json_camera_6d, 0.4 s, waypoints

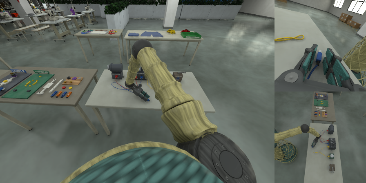R 93 65 966, 77 64 -6, -54 60 -59, 28. Base. Head -30 45. Camera 1612, 0 -71 -71
{"arm": {"position": [0.093, 0.065, 0.966], "rotation": [0.343, -0.487, -0.804, -0.539, 0.599, -0.592], "gripper": 0.028}, "base": [0.000, 0.000, 0.000], "head": [-0.524, 0.788]}

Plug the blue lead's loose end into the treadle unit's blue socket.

{"arm": {"position": [0.093, 0.064, 0.966], "rotation": [0.343, -0.487, -0.803, -0.536, 0.600, -0.593], "gripper": 0.000}, "base": [0.000, 0.000, 0.000], "head": [-0.522, 0.789]}
